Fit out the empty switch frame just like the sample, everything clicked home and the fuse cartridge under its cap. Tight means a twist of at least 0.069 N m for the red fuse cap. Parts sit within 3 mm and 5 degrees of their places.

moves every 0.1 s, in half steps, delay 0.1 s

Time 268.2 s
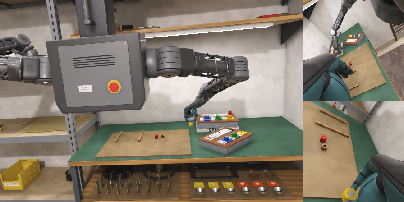C512 R556611610500600503418498558009t515530624i515565625m507544563r490542556e591528516 L366528563499600501400499495096t515512623i521394624m504394625r487393622e316495481

R591488446500506500500
R592488445500506500500
R592488445499508498500
R592490445499508498500
R591490446500508500500
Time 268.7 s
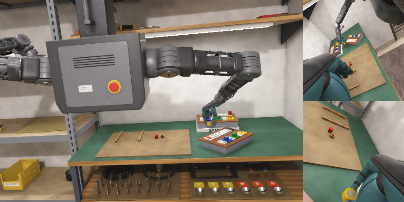C512 R578608596501600502422499563010t515530624i515565625m506545562r490543555e595523503 L366528563499600501400499495096t515512623i521394624m504394625r487393622e316495481

R592490445500508500500
R592488445500506500500
R592488445500506500500
R588490446500508500500
R579496451499508498500
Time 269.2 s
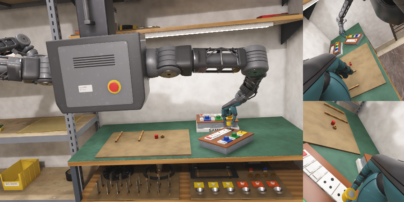C512 R602605581500600503426498567010t515530624i515565625m506545562r490543555e597518491 L366528563499600501400499495096t515512623i521394624m504394625r487393622e316495481

R566504460
R539520478500502500500
R516532491
R502526499
hold
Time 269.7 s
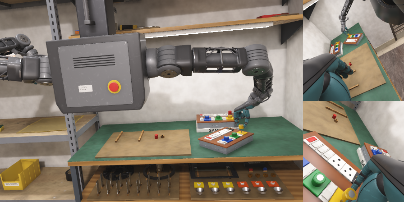C512 R613609574501600503428499570010t515530624i515565625m506545562r490543555e597518490 L366528563499600501400499495096t515512623i521394624m504394625r487393622e316495481

hold
hold
R503506500495500504500
R503514500491500508500
R501516502
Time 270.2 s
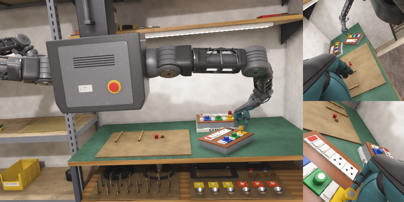C512 R614610574499600501428499570010t515530624i515565625m506545562r490543555e597519491 L366528563499600501400499495096t515512623i521394624m504394625r487393622e316495481

R500514500
R502514499
R500514500
R500510500
hold
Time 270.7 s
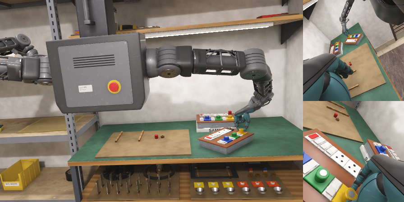C512 R614614574497600499428499570010t515530624i515565625m506545562r490543555e596521494 L366528563499600501400499495096t515512623i521394624m504394625r487393622e316495481

hold
R500500500
Rt501515495i502485495
Rt501505499i501495499
Rt500499500i500501500
Rt500497500i500503500
Rt500495500i500505500
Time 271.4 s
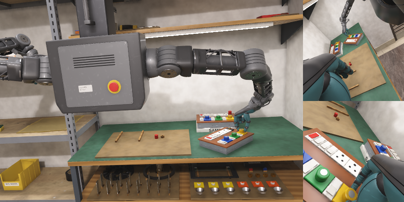C512 R614614574497600499428499570013t515528624i515567625m506545562r490543555e596522494 L366528563499600501400499495096t515512623i521394624m504394625r487393622e316495481

Rt500494500i500506500m500499505r500498504
Ri500504500m500498507r500499505
Ri500501500m500499508r500500507
Rm500500506r500499506
Rm500500502r500499505
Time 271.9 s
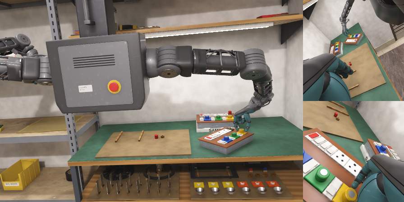C512 R614614574497600499428499570020t515522624i515572625m506543570r490542561e596522494 L366528563499600501400499495096t515512623i521394624m504394625r487393622e316495481

R500496500m500500502r500498503
R500486500m500500502r500499502
R502474499
R511474488502500499500m500500502
R519482476502500496500
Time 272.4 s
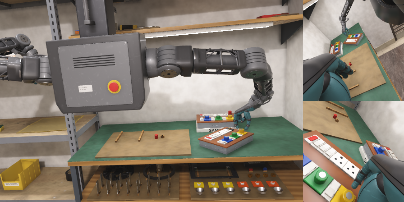C512 R614611574498600499428499570020t515522624i515572625m506543573r490540566e597520493 L366528563499600501400499495096t515512623i521394624m504394625r487393622e316495481

R519496476502500496500
R511508485500500497500
R505516493
R499522496
R498526494
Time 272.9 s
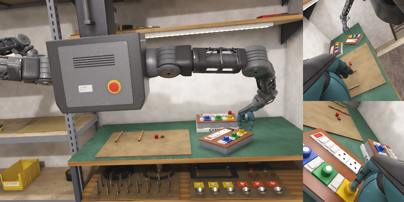C512 R617611570500600500429500570020t515522624i515571625m506543574r490540566e597518490 L366528564499600501400499495096t515512623i521394624m504394625r487393622e316495481

R498534488
R497542484497500497500
R496548483i499502501
R496548483
Ri498503502
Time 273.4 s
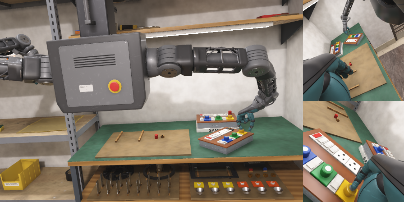C512 R617612570498600503429496570019t515522624i516569623m506543574r490540566e597519490 L367529564500600501400500495096t515512623i521394624m504394625r487393622e316495481

Ri498504503
R497546481
R497544481i498505503
R498532486i498505503
R499520493i498505503
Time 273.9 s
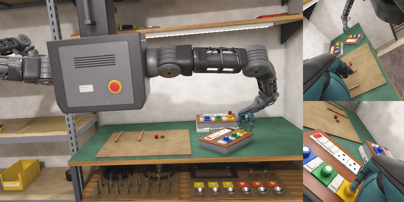C512 R617612570497600503429496570020t515522624i515570624m506543574r490540566e597519490 L367529564500600501400500495096t515512623i521394624m504394625r487393622e316495481

R500508497i499504502
R501498502
R501486504
R500474506
R501470502i501498499
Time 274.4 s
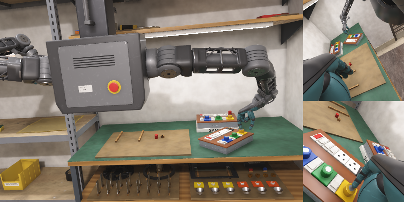C512 R617609570500600500428500570022t515522624i514575627m506543574r490540566e597518489 L366528563499600501400499495096t515512623i521394624m504394625r487393622e316495481

R499474498i501497499
Ri501497499
R500496500
hold
hold
hold
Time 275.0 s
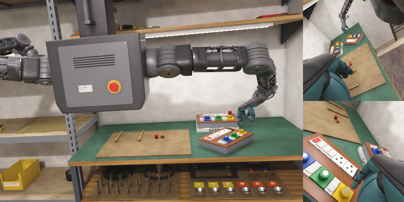C512 R618605569501600500429501570020t515522624i515571626m506543574r490540566e597516487 L366528563499600501400499495096t515512623i521394624m504394625r487393622e316495481

Rt500497501i500505501m500500504
Rt500486502i502516501m499503520
R500500500t500475501i505527500m498523542
Rt500471498i505525498m500555545
Rt500478497i506519497m501554530
Ri504509498m502541509
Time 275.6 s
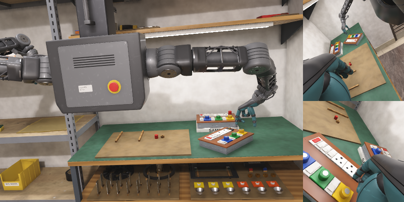C512 R617605569501600500429501570088t515492624i521602625m505588625r490540566e597516487 L366528563499600501400499495096t515512623i521394624m504394625r487393622e316495481

Ri503504499m501518500
hold
R500496500
R498476501
R493458504
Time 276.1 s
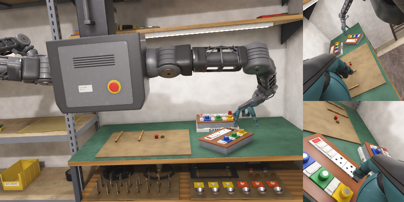C512 R617604569500600500429501570096t515487623i524604625m506606625r490540566e597516487 L366528563499600501400499495096t515512623i521394624m504394625r487393622e316495481

R464458510
R429472518t500506501i500495500m500494500
R404492526t500512501i500489500m500488500
R396506529500502500500t500515501m500488500
R391512530t500513501i500494499m500488500
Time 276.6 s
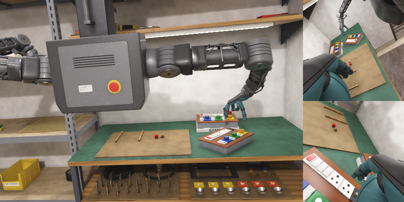C512 R602597574501600500429501570085t515496624i523594627m506598625r490540566e597512483 L366528563499600501400499495096t515512623i521394624m504394625r487393622e316495481

R391514530t500513500i500492499m500488500
R391514530t500512500i500489500m500488500
R391512530t500511500i500489500m500488500
R391512530501502502500t500511500i500488500m500488500
R391512530t500510500i500488500m500489500
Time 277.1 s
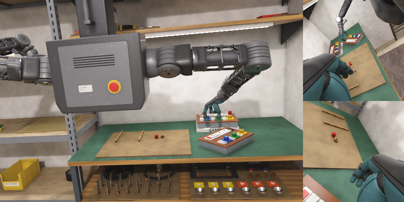C512 R573600582501600500429501571051t515514625i523581626m506580625r490540566e597514486 L366528563499600501400499495096t515512623i521394624m504394625r487393622e316495481

R391512530i500495500m500495500
R391512530t500502500i500496500m500497500
R391512530500502500500t500501500i500498500m500498500e494530552
R391512530t501509498i500492499m500493498r500500498
R393510531t501505499i500497499m500497499r500500499
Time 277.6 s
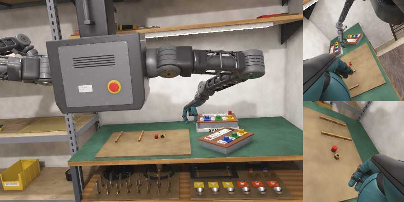C512 R544604590501600500430501572033t515522624i523571626m506571625r490540566e596522497 L366528563499600501400499495096t515512623i521394624m504394625r487393622e316495481

R393514528t500499500i500501500m500501500r500500501
R393514528r500500501
R393512528500502500500
R393512528
R394512530
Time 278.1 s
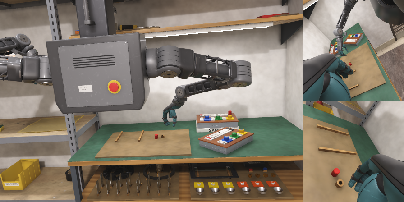C512 R516607598501600500431501572032t515523624i523570625m506570625r490540566e591533514 L366528563499600501400499495096t515512623i521394624m504394625r487393622e316495481

R404516526
R422520519
R454530510
R483536504
R498526501
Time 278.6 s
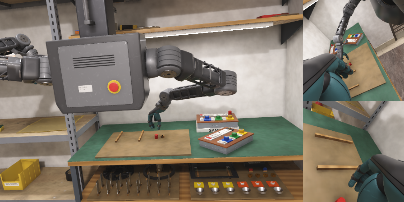C512 R496613604500600499431501572032t515523624i523570625m506570625r490540566e580544529 L366528564499600501400499495096t515512623i521394624m504394625r487393622e316495481

hold
hold
hold
R502518499503502500500e500500500
R502536499
R502542499
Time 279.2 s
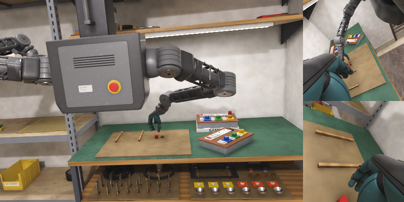C512 R497616604500600500431500573032t515523624i523571625m506570625r490540566e579545529 L366528564499600501400499495096t515512623i521394624m504394625r487393622e316495481

R502538499
R500522500
R500508500
hold
Rt500506500i500494500m500495500
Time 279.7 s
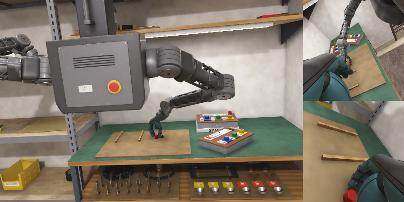C512 R497624604500600501432500573032t515523624i523570625m506570625r490540566e578548529 L366528563499600501400499495096t515512623i521394624m504394625r487393622e316495481

Rt500504500i500497500m500498500
Rt501515497i499493498m500494498r500500498
Rt500504500i500495500m500496500r499500500
Rr500500501
Rt500494501i501503500m500498501r500500501
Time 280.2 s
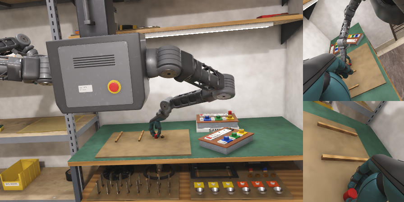C512 R497623604500600501432500573017t515532624i523564625m506564624r490540565e578548529 L366528563499600501400499495096t515512623i521394624m504394625r487393622e316495481

Ri500504500m500496501
Rm500496500
Rt501513497i499492499m500496498r500500499
Rt500505500i500496500m500498500r500501500
Rt500499500i500496500m500501500
